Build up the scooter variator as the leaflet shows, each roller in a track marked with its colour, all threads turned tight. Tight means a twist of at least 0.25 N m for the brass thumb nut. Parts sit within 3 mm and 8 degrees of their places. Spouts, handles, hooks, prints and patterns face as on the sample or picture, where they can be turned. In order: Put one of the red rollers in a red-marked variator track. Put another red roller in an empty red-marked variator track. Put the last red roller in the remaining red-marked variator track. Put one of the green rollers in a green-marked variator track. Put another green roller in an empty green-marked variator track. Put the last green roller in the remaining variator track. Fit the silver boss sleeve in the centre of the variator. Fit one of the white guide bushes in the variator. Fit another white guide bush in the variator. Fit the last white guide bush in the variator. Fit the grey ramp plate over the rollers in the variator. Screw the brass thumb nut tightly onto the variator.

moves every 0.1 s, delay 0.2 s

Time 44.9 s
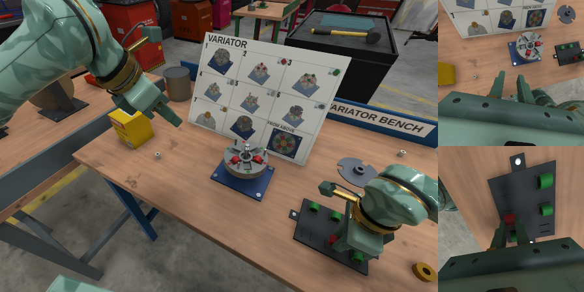C546 R573621288500600500551500586018e633554248 L478570331540587531561500421027e394555299

R473449534499520500500
R468457541499521500500
R464464545500522500500
R461472548500522499500
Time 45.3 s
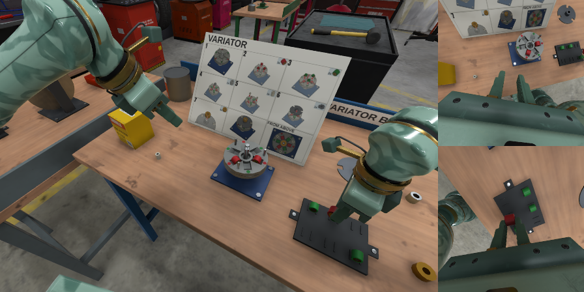C546 R564599299500600500572501570018e625546263 L479570331539587531561500421027e394555299

R459479551501522499500
R458486553501522500500
R458493554501522500500e447500533
R458501554501521500500
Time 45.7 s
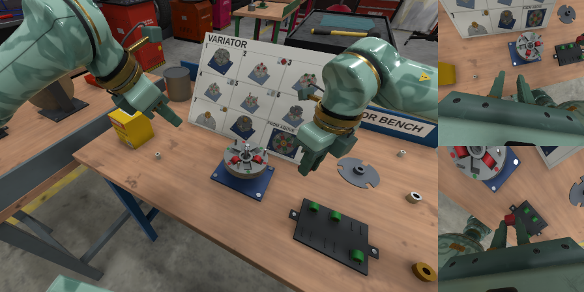C546 R547588319500600499590500543018e605541281 L479570331539587531561500421027e394555299

R459509552501520500500
R463520548502518500500
R469530540502515500500
R481535526502510500500
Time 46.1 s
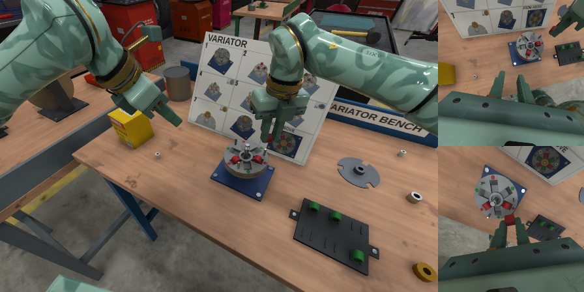C546 R529589340500600498599501514018e579542291 L479569331539587531561500421027e394554299

R492532512
R499521503
hold
R501501500
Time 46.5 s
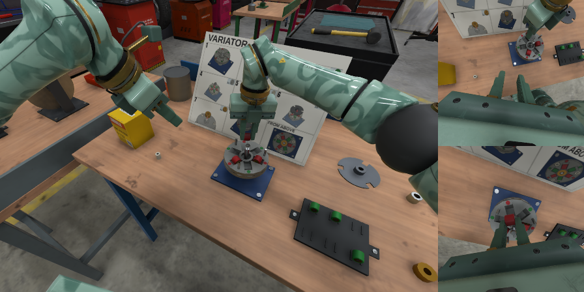C546 R522602349500600499600500502018e568549292 L479570331540587530561500421027e394554299

hold
hold
hold
hold
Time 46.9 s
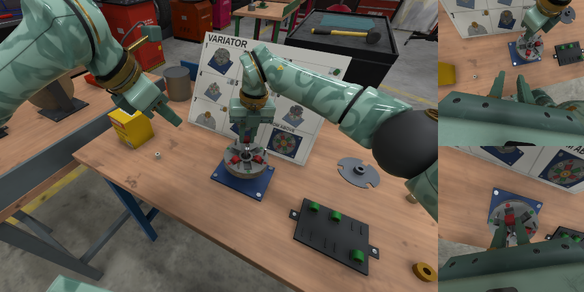C546 R522603349500600500600500503018e568549292 L479569331540587530561500421027e394554299

hold
R500506499
R500512499
R500513499
R500510499
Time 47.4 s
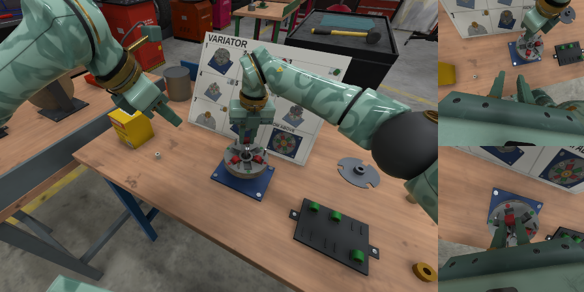C546 R522605349500600500600500503018e568550292 L479570331540587530561500421027e394554299

R500508499
R500507500
R501505500
hold
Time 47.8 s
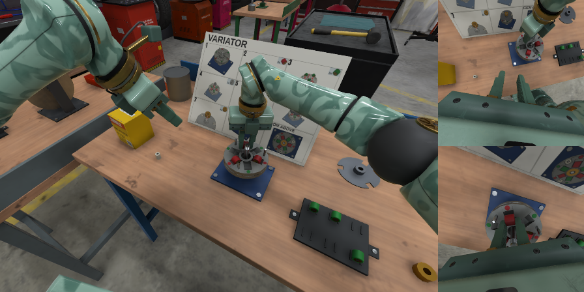C546 R522609349499600500600501503018e568553292 L479569331540587531561500421027e394554299

hold
hold
R500500499500500499510
R500500499500500499506
R500500500500500500500
